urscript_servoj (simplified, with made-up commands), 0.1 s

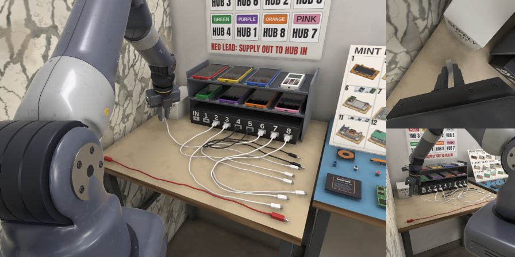R joints 4 63 64 15 40 -44, 679 -3 51, 26 15 -95, 50 -87 0, 15. Torso joints 520. Base. Camera -161 -204 471, 87 10 -49, 7 -100 -7
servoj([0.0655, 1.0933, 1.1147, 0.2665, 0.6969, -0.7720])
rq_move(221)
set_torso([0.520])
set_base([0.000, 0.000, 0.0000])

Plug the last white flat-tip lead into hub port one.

servoj([0.0850, 1.0898, 1.1338, 0.2204, 0.6561, -0.6070])
rq_move(255)
